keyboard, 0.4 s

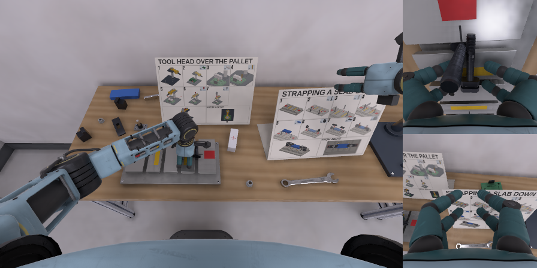R 389 317 377, -7 64 76, 100 0 9, 24, tips 19 -20 131, 19 20 131, -19 20 131, -19 -20 131. L -63 670 319, -5 100 1, -6 0 -100, 39, tips 18 28 112, 19 -28 112, -19 -28 113, -19 28 113. Base. Head 0 57. Camera 1504, 0 84 54, 100 0 0

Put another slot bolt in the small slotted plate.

R> x1 L> f1 w1 x13 thumb 0 -6 -2 index 0 6 -2 middle 0 5 -3 ring 0 -5 -2
